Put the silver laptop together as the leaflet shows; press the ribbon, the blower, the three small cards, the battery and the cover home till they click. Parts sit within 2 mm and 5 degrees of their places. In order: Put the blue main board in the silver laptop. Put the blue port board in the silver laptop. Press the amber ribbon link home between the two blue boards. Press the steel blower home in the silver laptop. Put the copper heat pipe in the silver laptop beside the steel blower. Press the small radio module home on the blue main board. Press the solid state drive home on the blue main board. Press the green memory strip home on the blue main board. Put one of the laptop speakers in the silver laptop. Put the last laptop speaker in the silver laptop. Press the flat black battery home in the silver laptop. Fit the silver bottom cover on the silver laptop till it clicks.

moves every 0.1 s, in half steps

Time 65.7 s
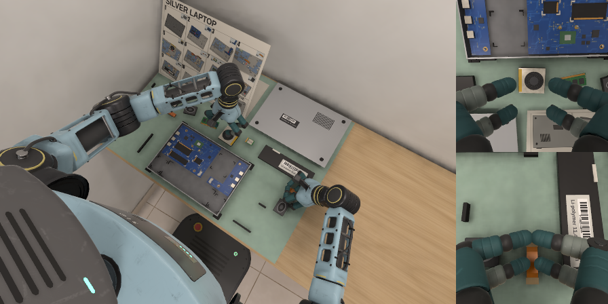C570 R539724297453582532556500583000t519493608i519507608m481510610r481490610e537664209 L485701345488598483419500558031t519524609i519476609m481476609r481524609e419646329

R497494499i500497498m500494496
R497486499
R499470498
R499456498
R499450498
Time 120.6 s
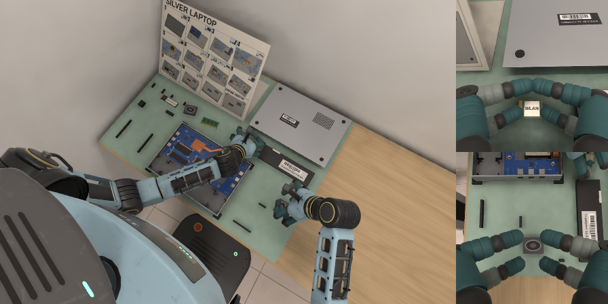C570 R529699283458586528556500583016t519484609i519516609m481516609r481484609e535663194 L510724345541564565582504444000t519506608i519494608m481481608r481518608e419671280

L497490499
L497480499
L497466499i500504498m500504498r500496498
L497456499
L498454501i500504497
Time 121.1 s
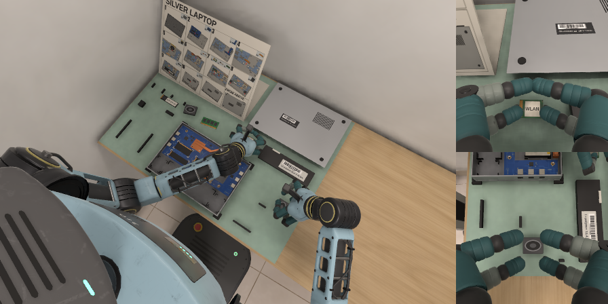C570 R529699283458586528556500583016t519484609i519516609m481516609r481484609e535663194 L510718345541563565582504444000t519506608i519494609m481482608r481517608e417672281

L498464501t500497499
L498476501i500504497
hold
hold
hold
L484498494498500501500t500498498
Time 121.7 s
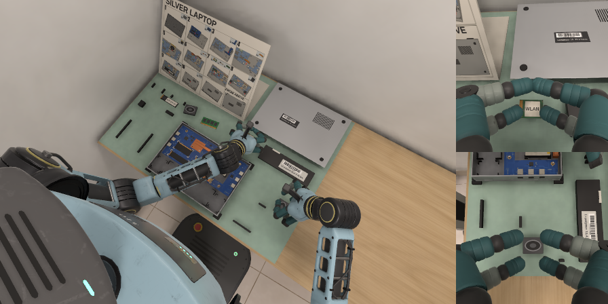C570 R529699283458586528556500583016t519484609i519516609m481516609r481484609e535663194 L510714346541563565582504444000t519506609i519494608m481482608r481517608e417672280

L465498487494500502500
L432498475489500505500
L405498466484498508500e420506480
L383498459480498510500
L375500454479498511500
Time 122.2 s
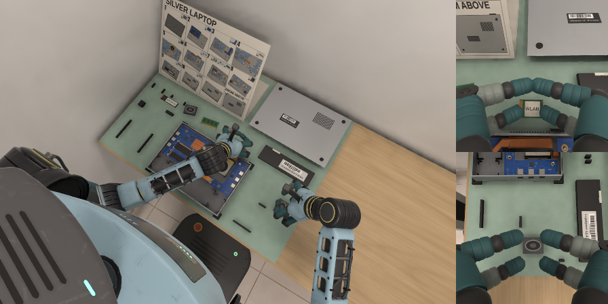C570 R529699283458586528556500583016t519484609i519516609m481516609r481484609e535663194 L495714340538570560583503444000t519506608i519494608m481482608r481517608e404673276

L373500454476498511500
L373504454477498512500e399480472
L379516457479498511500e405474478
L391530461480498510500e414472481
L419538471485498507500e441478486
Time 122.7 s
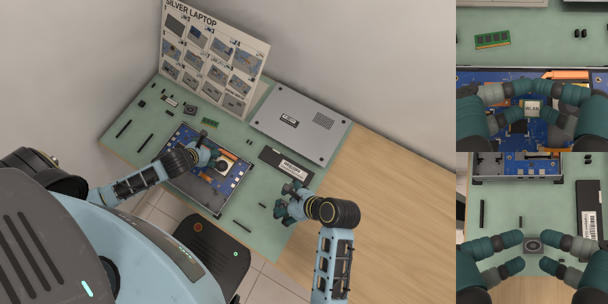C570 R529699283458586528556500583016t519484609i519516609m481516609r481484609e535663194 L469716330532582548583500444000t519506608i519494608m481482608r481516608e383668271

L450536482492498505500e466486491
L477526491
L491512497
hold
hold
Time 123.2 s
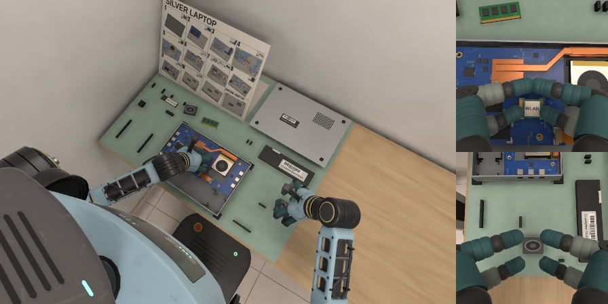C570 R529699283458586528556500583016t519484609i519516609m481516609r481484609e535663195 L463721328530584545583499445000t519506608i519494608m481482609r481517608e378666269

Lr500496498
hold
L498500497
L500500496502500499500
hold
L501502497
L499506498
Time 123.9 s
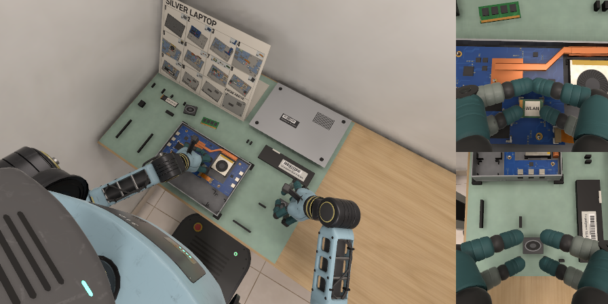C570 R529699283458586528556500583016t519484609i519516609m481516609r481484609e535663195 L463721328530584545583500445000t519506608i519494608m481482609r481517608e378666269

L499508498
L497508499
L497508499
L499508498
L499508498
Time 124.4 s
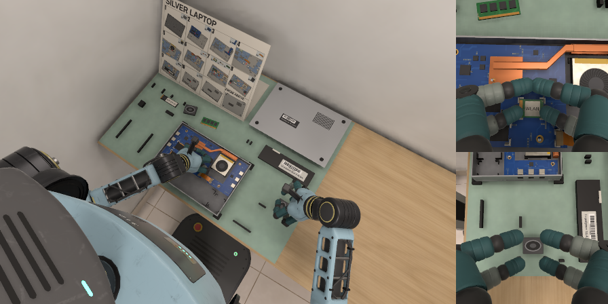C570 R529699283458586528556500583016t519484609i519516609m481516609r481484609e535663195 L463723328530584545584500445000t519506608i519494608m481482609r481517608e378666269

L499508498
hold
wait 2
L497502499
L497496499
hold
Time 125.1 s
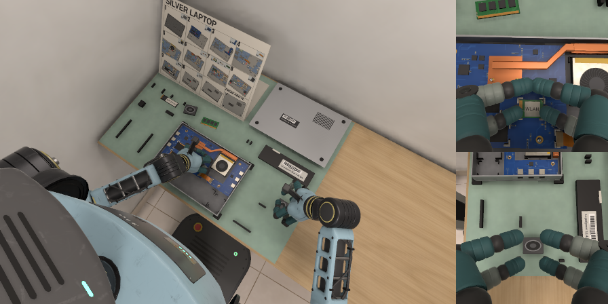C570 R529699283458586528556500583016t519484609i519516609m481516609r481484609e535663195 L463723328530584545583500445000t519506608i519494608m481482608r481517608e379667269

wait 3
L499498498
Lt500499499i500502498r500497498
Lt500505500i500495499m500501499r500500499
Lt500512500i500488500m500498500r500503500
Lt500513501i500486501m500497501r500504501
Lt500510501r500504501
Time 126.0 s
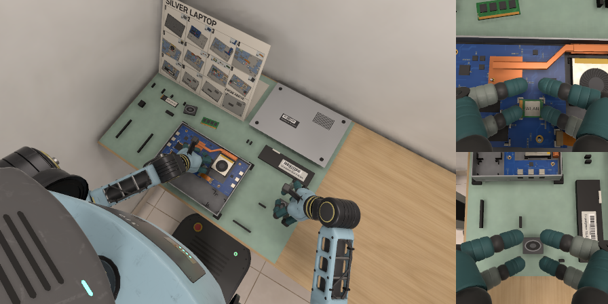C570 R529699283458586528556500583016t519484609i519516609m481516609r481484609e535663195 L463723328530584545583500445014t519516609i519485608m481481608r481519608e378666269

hold
Lt500502500i500497500m500499500
hold
L499498498
L499494498
L499482498
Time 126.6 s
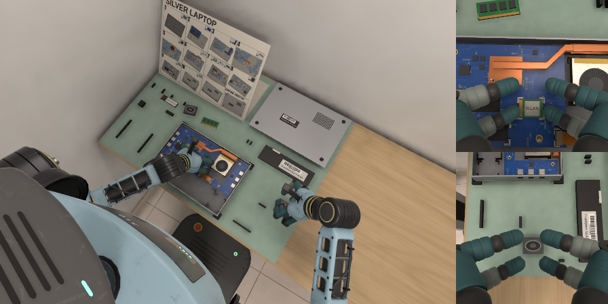C570 R529699283458586528556500583016t519484609i519516609m481516609r481484609e535663195 L463723328530584545583500445026t519521609i519479609m481479609r481521609e378666269

L499468498
L497458499
L497456499
L497466499
L500480500
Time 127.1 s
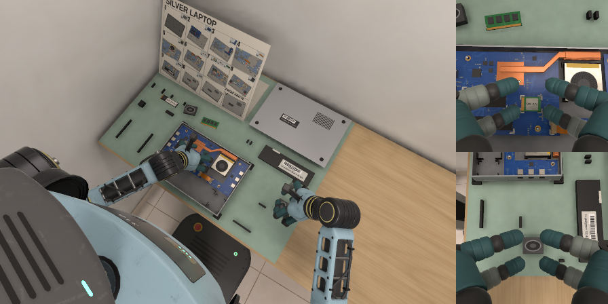C570 R529699283458586528556500583016t519484609i519516609m481516609r481484609e535663195 L462715328530584545583499445026t519521609i519479609m481479609r481521609e378666268

hold
hold
hold
L492498510499508503500t500499500i500501500m500501500r500499500e488496522
L484500522499518506500e478494543
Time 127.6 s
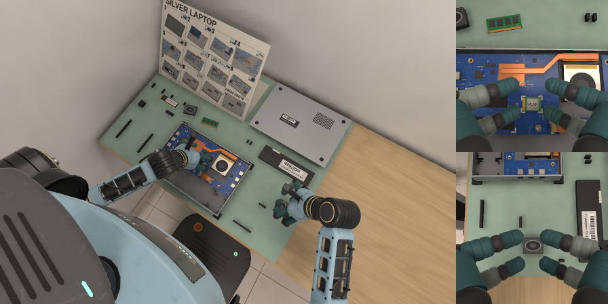C570 R529699283458586528556500583016t519484609i519516609m481516609r481484609e535663195 L462714329531584544582500443025t519521609i519479609m481479609r481521609e378666269

L471500547497534514500e464486578
L458500568496548519500e456476605
L448498586495562525500
L445498595494568528500
L442496599494570528500
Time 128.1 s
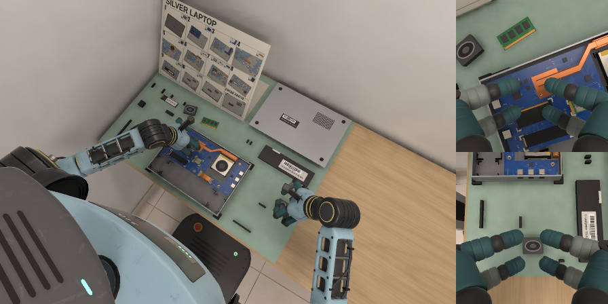C570 R529699284458586528556500583016t519484609i519516609m481516609r481484609e535663194 L453715344531590529553509416024t519520609i519480609m481480609r481520609e369660290

L442496602494570528500
L441494600494572528500
L442494599493572530500
L442494599493572530500
L444496598495570529500
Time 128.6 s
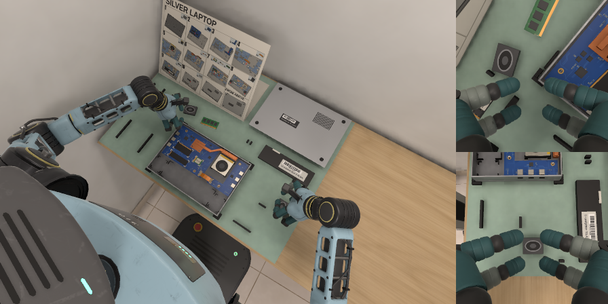C570 R529699284458587528556500583016t519484609i519516609m481516609r481484609e535663194 L441715366521597511499511401024t519520609i519480609m481480609r481520609e369650312

L446498597494570528500
L446500594494570528500
L450512589496566527500
L456524579497560525500
L468530557499544520500
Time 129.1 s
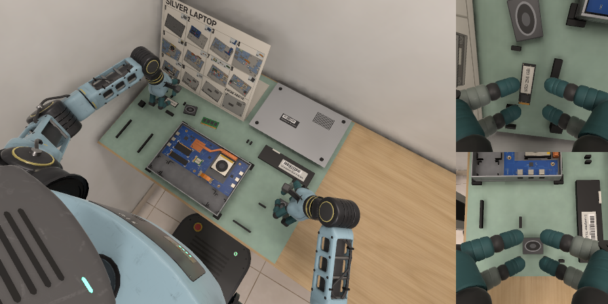C570 R529699284458587528556500583016t519484609i519516609m481516609r481484609e535663194 L430717385504600500452502413024t519520609i519480609m481480609r481520609e380646325

L479526535499528513500
L490516514502514506500
L495506503502506503500
hold
hold
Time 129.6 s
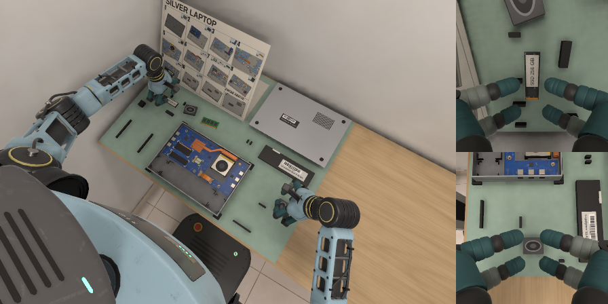C570 R529699283458587528556500583016t519484609i519516609m481516609r481484609e535663194 L427720388500600499444500417024t519520609i519480609m481480609r481520609e385646328

hold
hold
L501500497
hold
L502500496
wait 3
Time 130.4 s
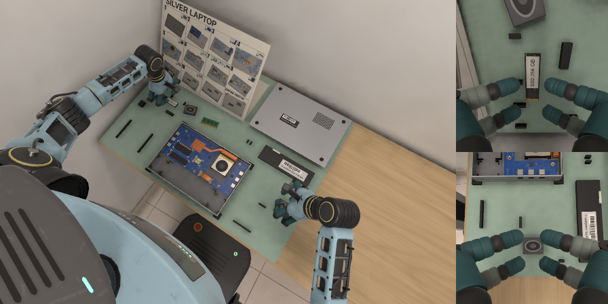C570 R529699284458586528556500583016t519484609i519516609m481516609r481484609e535663194 L428720388500600500444500417024t519520609i519480609m481480609r481520609e386646327

L499508498
L499516498
L500532496
L500540496
L501538497
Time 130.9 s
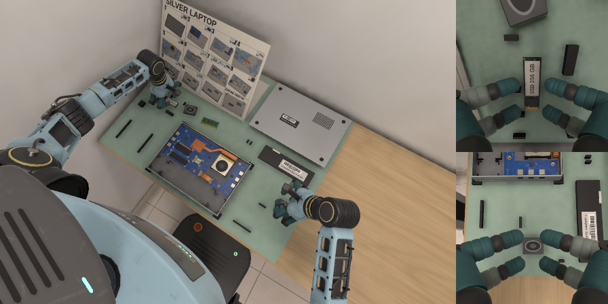C570 R529699284458587528556500583016t519484609i519516609m481516609r481484609e535663194 L428726388500600499444499417024t519520609i519480609m481480609r481520609e388647327

L501530497
L501520497
L501514497
L499508498
hold
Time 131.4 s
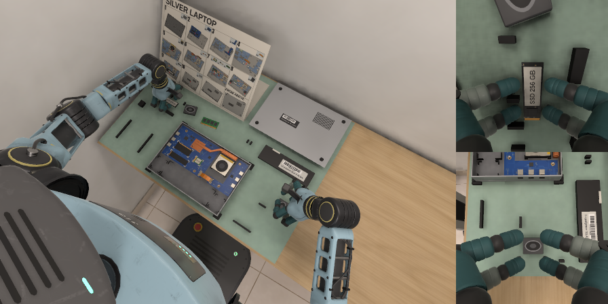C570 R529699283458586528556500583016t519484609i519516609m481516609r481484609e535663194 L428730388500600500444500417023t519520609i519480609m481480609r481520609e390649327

hold
hold
Lt500495500i500505500m500505500r500495500
hold
Lt500495500
Lt500495500i500505500m500505500r500495500
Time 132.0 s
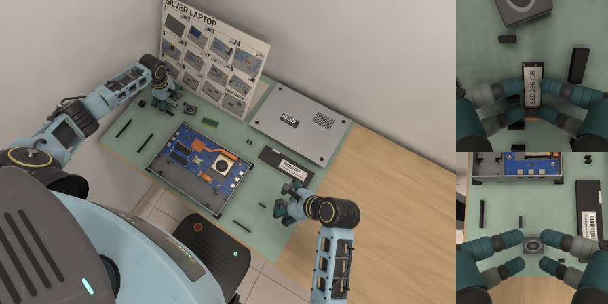C570 R529699284458586528556500583016t519484609i519516609m481516609r481484609e535663194 L428730388500600500444500417015t519515609i519484609m481484609r481516609e390649327

Lt500495500i500505500m500505500r500495500
L499498498t500495500
L499494498t500499500i500501500m500501500r500499500
L499486498t500498498i500503498m500503498r500497498
L499474498t500497497i500506496m500506496r500495496
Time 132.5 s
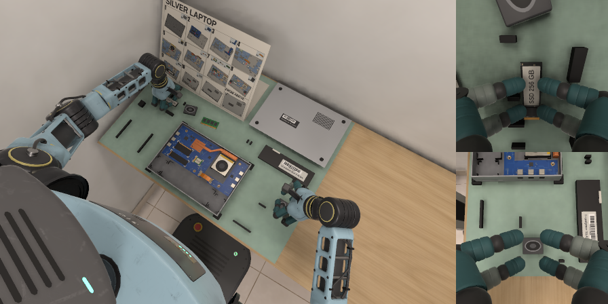C570 R529699284458586528556500583016t519484609i519516609m481516609r481484609e535663194 L428729388500600500444500417011t519513610i519486610m481486610r481513610e390648327

L500460496
L498452497
L501458497
L499470498
L501484497
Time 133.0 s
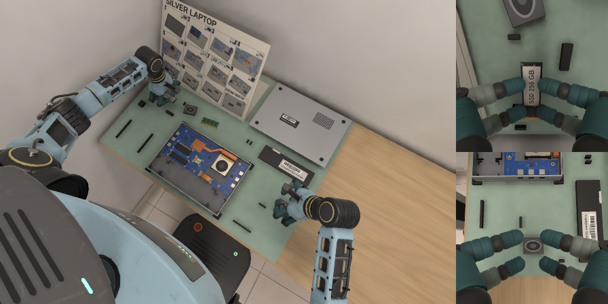C570 R529699284458586528556500583016t519484609i519516609m481516609r481484609e535663194 L428721388500600500444500417011t519513609i519486610m481486610r481513609e386646327

L499492498
hold
hold
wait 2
L499496498
hold
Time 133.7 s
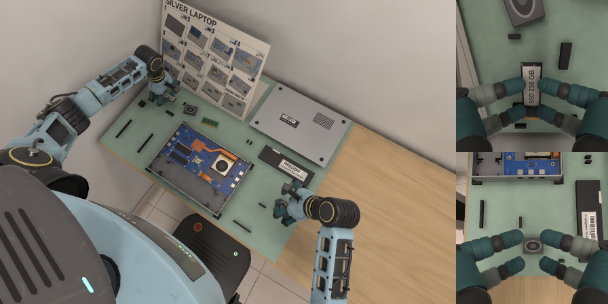C570 R529699284458586528556500583016t519484609i519516609m481516609r481484609e535663194 L428720388500600500444500417011t519513609i519486610m481486610r481513609e385646327

hold
hold
L503494486
L505490471
L513490439
L519494412
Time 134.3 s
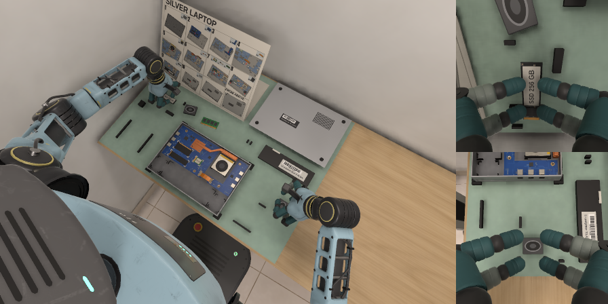C570 R529699284458586528556500583016t519484609i519516609m481516609r481484609e535663194 L429719384500600500444500417011t519513609i519486610m481486610r481513609e382646326

L523498385
L527498373
L530500366499500498500
L529500365i500506496m500506495r500496497
L529500365
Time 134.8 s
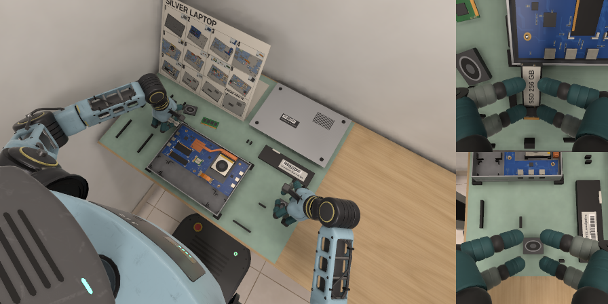C570 R529699284458586528556500583016t519484609i519516609m481516609r481484609e535663194 L435719358500600501444501417011t519513609i519486610m481486610r481513609e371647318

L528500366e478504474
L529510367e488512474
L527522376
L521530400
L517528430
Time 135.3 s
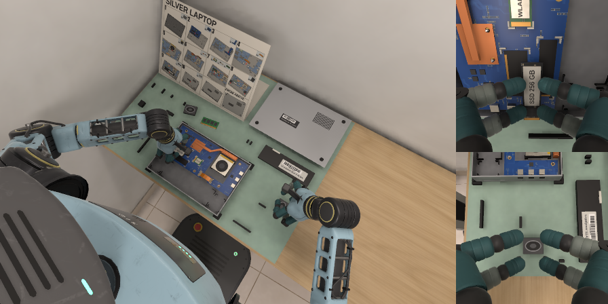C570 R529699283458586528556500583016t519484609i519516609m481516609r481484609e535663194 L440721333500600501444501417011t519513609i519486609m481486609r481514609e368650312

L508518461
hold
hold
L499500498
L499500498
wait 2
L499500498
L499502498501500497500
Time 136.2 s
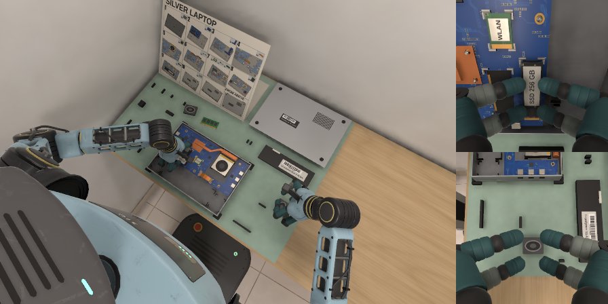C570 R529699284458586528556500583016t519484609i519516609m481516609r481484609e535663194 L441724326500600500444500417011t519513609i519486609m481486609r481514609e369652310

L499504498
L499506498
L499508498
L499508498
L499508498
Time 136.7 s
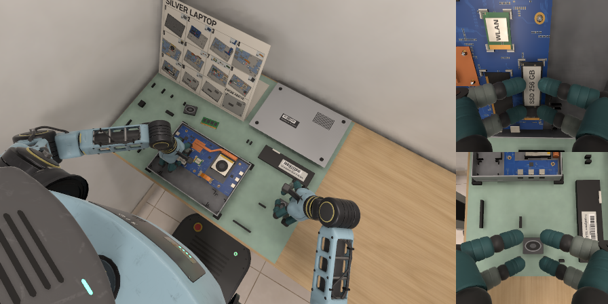C570 R529699284458586528556500583016t519484609i519516609m481516609r481484609e535663194 L441726326501600500444501417011t519513609i519486609m481486609r481514609e369652309

L499506498
L499508498
L499508498
L499510498
hold
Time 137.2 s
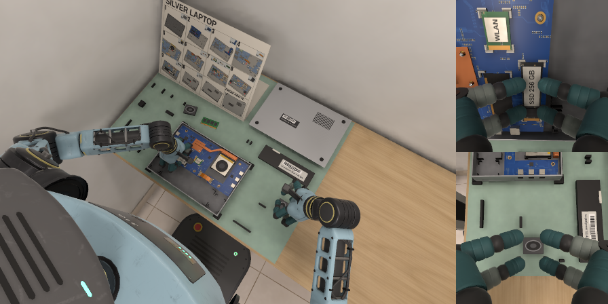C570 R529699283458586528556500583016t519484609i519516609m481516609r481484609e535663194 L441727326502600500444501417011t519513609i519486609m481486609r481514608e369652309

hold
L499508498
L499504498
L499500498
L499498498
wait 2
